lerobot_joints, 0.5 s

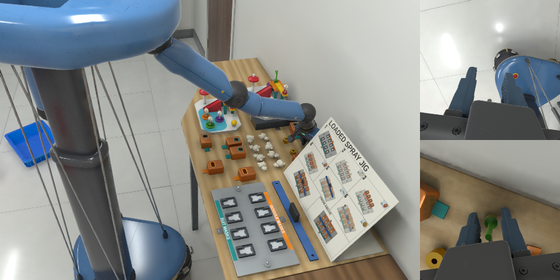R joints 67 42 33 13 -57 -37, 361 -783 822, 29 -21 -94, -58 -81 0, 31. L joints 31 1 104 0 -105 -28, 389 398 860, 0 0 -100, 4 -100 0, 37. Torso joints 736. Base. Camera -948 -574 1894, 75 13 -64, 18 -98 1
{"right_j1.pos": 67.5, "right_j2.pos": 41.6, "right_j3.pos": 32.7, "right_j4.pos": 12.8, "right_j5.pos": -57.2, "right_j6.pos": -37.0, "right_grip.pos": 33, "left_j1.pos": 30.6, "left_j2.pos": 0.9, "left_j3.pos": 104.0, "left_j4.pos": 0.0, "left_j5.pos": -104.9, "left_j6.pos": -28.3, "left_grip.pos": 40, "t1.pos": 735.6, "forward.pos": 0.0, "left.pos": 0.0, "turn_left.pos": 0.0}

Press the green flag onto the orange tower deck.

{"right_j1.pos": 67.4, "right_j2.pos": 42.6, "right_j3.pos": 30.3, "right_j4.pos": 13.0, "right_j5.pos": -55.6, "right_j6.pos": -37.4, "right_grip.pos": 0, "left_j1.pos": 30.6, "left_j2.pos": 0.9, "left_j3.pos": 104.0, "left_j4.pos": 0.0, "left_j5.pos": -104.9, "left_j6.pos": -28.3, "left_grip.pos": 40, "t1.pos": 735.6, "forward.pos": 0.0, "left.pos": 0.0, "turn_left.pos": 0.0}
